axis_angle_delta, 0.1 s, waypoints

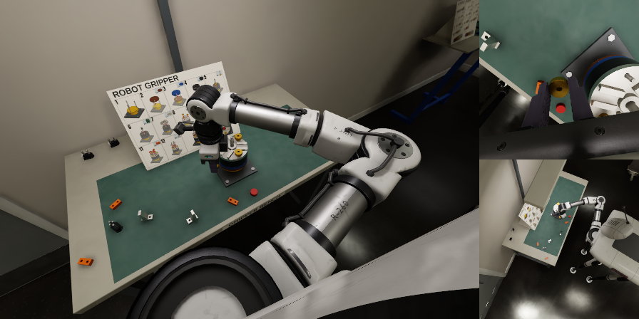R 618 -87 984, 0 0 -100, 93 -36 0, 25. Base. Head -21 51. Camera 241 -27 1471, 59 -22 -78, -36 -93 0

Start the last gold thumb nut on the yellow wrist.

position: 3.0 -1.5 2.1; rotation: 0.00 0.00 1.00 49.4; gripper: 0.0
base: 0.0 0.0 0.0
head: 0.3 0.0
